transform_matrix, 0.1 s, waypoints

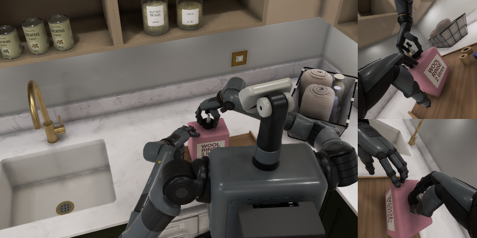R 579 91 1104, -2 0 -100, 54 84 -1, 42, tips 14 16 123, 26 74 125, 6 77 125, -14 43 57. L 495 177 1058, 42 -31 -85, -68 52 -52, 96, tips 17 13 122, 29 -107 123, 6 -108 124, -18 -107 121. Camera -619 228 2108, 78 -1 -63, -4 -100 -3
right matrix: -0.842 0.539 -0.017 0.579 0.539 0.842 0.001 0.091 0.015 -0.009 -1.000 1.104; gripper: 0.042; thumb: 0.014 0.016 0.123; index: 0.026 0.074 0.125; middle: 0.006 0.077 0.125; ring: -0.014 0.043 0.057
left matrix: -0.604 -0.677 0.420 0.495 -0.797 0.517 -0.312 0.177 -0.006 -0.523 -0.852 1.058; gripper: 0.096; thumb: 0.017 0.013 0.122; index: 0.029 -0.107 0.123; middle: 0.006 -0.108 0.124; ring: -0.018 -0.107 0.121

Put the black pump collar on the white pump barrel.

right matrix: -0.117 0.993 -0.027 0.579 0.993 0.118 0.004 0.093 0.008 -0.026 -1.000 1.102; gripper: 0.029; thumb: 0.021 0.059 0.109; index: 0.024 0.051 0.118; middle: 0.006 0.054 0.117
left matrix: -0.605 -0.690 0.397 0.495 -0.796 0.524 -0.303 0.178 0.000 -0.499 -0.866 1.051; gripper: 0.088; index: 0.028 -0.101 0.125; middle: 0.006 -0.101 0.126
